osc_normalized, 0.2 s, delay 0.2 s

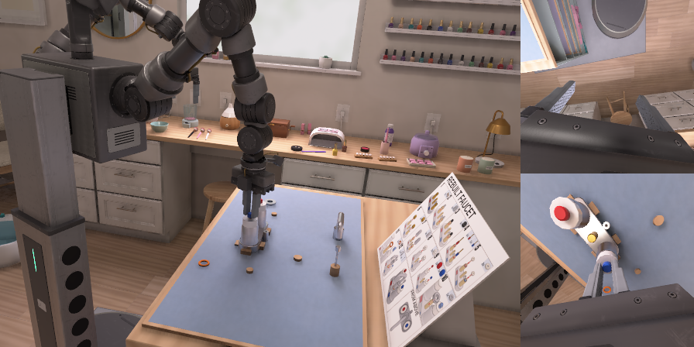R 125 -588 120, 0 0 -100, -6 -100 0, 17. L 457 -20 299, 0 0 -100, 0 100 0, 110. Base. Camera -699 -1145 619, 78 51 -36, 56 -82 6

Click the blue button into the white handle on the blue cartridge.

[0.003, 0.002, -0.020, 0.000, 0.000, 0.000, 0.86, 0.000, 0.000, 0.000, 0.000, 0.000, 0.000, -1.00, 0.000, 0.000, 0.000]
